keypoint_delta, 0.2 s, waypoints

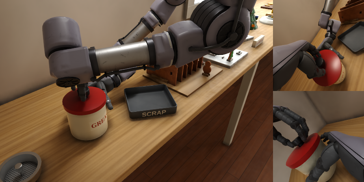R -160 434 551, -6 28 -96, -100 0 6, 96, tips 15 -26 117, 27 118 117, 5 120 117, -17 119 113, -42 114 95. L -159 355 528, 0 100 0, 22 0 -98, 44, tips 15 -16 124, 23 -75 126, 5 -76 125, -13 -71 122, -33 -71 110. Base. Camera 1321, 0 56 83, 100 1 0

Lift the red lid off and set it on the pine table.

R500500500t500500500i500500500m500500500r500500500l501499500 L500499499470501510532501491t500493500i499506500m500505500r500506500l501504500 B500500500
